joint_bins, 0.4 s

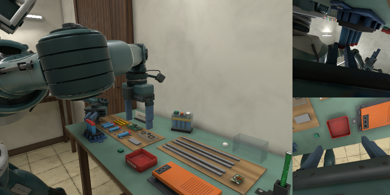R joints 114 79 -106 122 -82 93 -136, 357 -337 158, 0 0 -100, 0 -100 0, 99. L joints 65 37 -94 85 -21 81 -110, 326 41 76, -70 -71 -9, 71 -70 0, 17. Torso joints 346. Base. Camera 47 -775 347, 61 77 -21, 78 -62 -3

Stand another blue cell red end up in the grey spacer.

128 128 128 128 128 128 128 229 132 131 131 134 129 127 134 73 128 128 128 128
